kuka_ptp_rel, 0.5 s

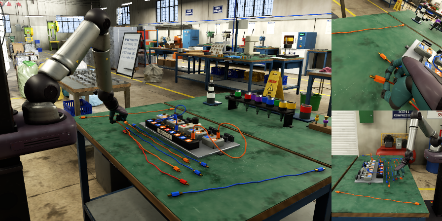R joints -19 47 17 115 12 -22 1, 453 310 38, -8 27 -96, 95 31 1, 0, tips 17 37 106, 22 54 107, 6 44 66, -10 42 59, -22 41 53. Torso joints 723. Base. Camera -91 -1014 510, 53 80 -27, 84 -55 0

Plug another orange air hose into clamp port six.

PTP_REL {A1 -5.41, A2 -6.96, A3 -9.16, A4 -4.42, A5 -6.13, A6 12.94, A7 -11.11}
GRIP(0.4)
SET_thumb({thumb_x 0.7, thumb_y 0.9, thumb_z -0.5})
SET_middle({middle_x 0.0, middle_y 1.0, middle_z -2.6})
SET_ring({ring_x 0.0, ring_y 0.5, ring_z -1.4})
SET_little({little_x -0.3, little_y 1.0, little_z -1.8})
